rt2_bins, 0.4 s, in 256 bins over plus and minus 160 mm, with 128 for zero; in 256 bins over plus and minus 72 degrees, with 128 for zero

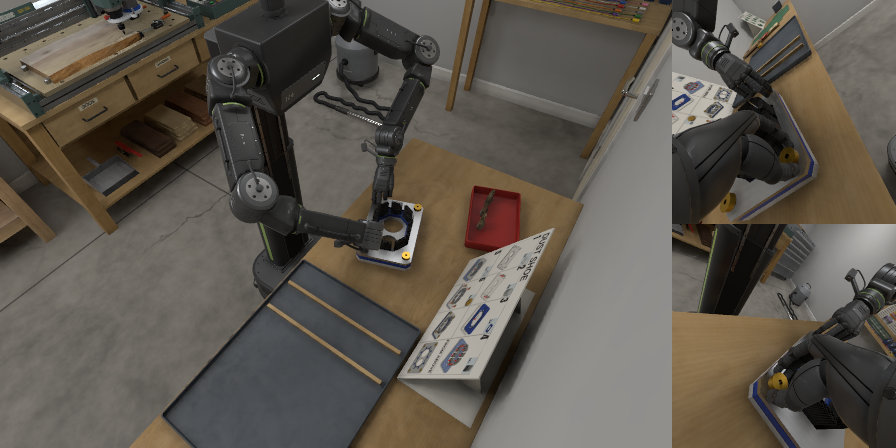R 437 -167 903, 0 0 -100, -57 82 0, 19, tips 13 22 105, 21 53 106, 5 54 106, -8 34 55, -18 32 50. L 375 16 902, 0 0 -100, -39 92 0, 19, tips 13 -24 105, 20 -55 106, 5 -56 106, -8 -34 55, -18 -33 50. Base. Camera 831 -752 1873, -40 48 -78, 80 59 -5

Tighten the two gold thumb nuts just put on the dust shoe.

0 128 129 128 128 128 99 247 129 139 126 128 123 127 128 127 127 128 128 125 129 128 126 127 128 127 128 128 98 248 129 119 125 127 133 127 128 134 126 128 128 125 129 127 126 128 128 128
